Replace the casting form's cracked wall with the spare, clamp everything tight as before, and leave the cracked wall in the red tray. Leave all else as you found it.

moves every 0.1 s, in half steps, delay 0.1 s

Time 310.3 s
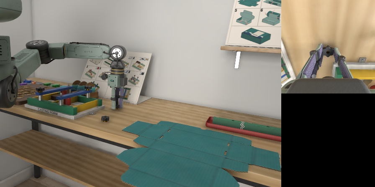C513 R475572519499600500456500410031e385515518

R484438505500442500500e484472489
R471432512500414500500e476478491
R459436516500400500500e465470487
R455442517500396500500e462476489
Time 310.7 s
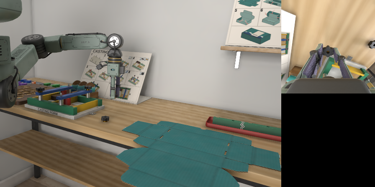C513 R470558521500600501509501400031e380509516

R452442516498392501500e460478487
R447448520498392501500e456480486
R443454521498394501500e453484485
R437466523500392500500e445482481
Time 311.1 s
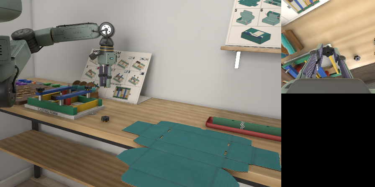C513 R460548524500600500570500429031e374506514

R433482524500394500500e445498487
R429492526498396501500
R426498529498394501500e440498480
R427500526498392501500e439500479
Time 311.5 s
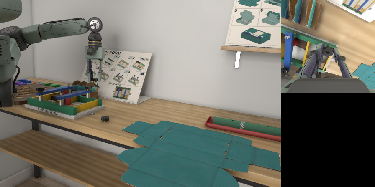C513 R445544529500600500600500499031e361504510

R428500525500394500500e443496475
R429502526500394503500e447502477
R427500526500392503500e448502474
R428504527500394500500e449490466
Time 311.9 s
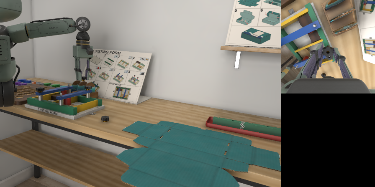C513 R428545535500600500564500577031e346505504

R429508526500396500500
R433512524500400500500
R445516520500412500500e464506479
R465512514500438503500e478514494
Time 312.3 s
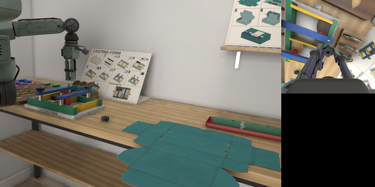C513 R415546540501600500505500600031e338502497

R485506507500470503500
hold
hold
hold
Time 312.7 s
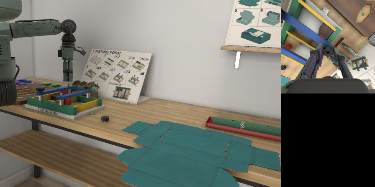C513 R412547541500600500485500599031e336503496

R500512500
R502522499
R500528500
R501524502500504497500
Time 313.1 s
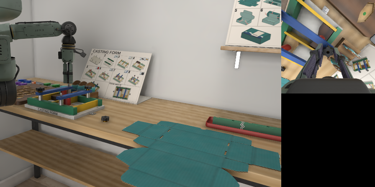C513 R412551541499600500485500599031e335504497

R501516502500520497500
R500506500500542500500
R500502500500574500500e500526513
R500502500500602500500
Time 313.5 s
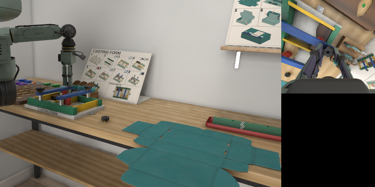C513 R412553541500600500515500599031e334509499

R501502502500616500500e503542520
R500502503500620500500
R500502503500618500500e499512506
R500502503500620500500e498502501
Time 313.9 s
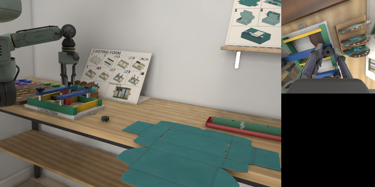C513 R412553541500600500578500562031e335516502

R500502503502620499500e499492496
R500502503502622499500e500502500
R500502503502620499500e499498498
R500502503502620499500e500506503
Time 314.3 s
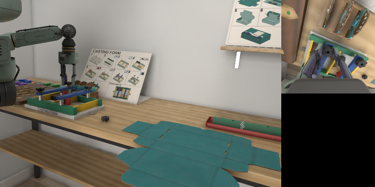C513 R412553540500600500595500470031e335515502

R501502504502618499500e500500500
R501502504500620500500e501504502
R501502504500620497500e499498498
R501502504500618497500e497504500
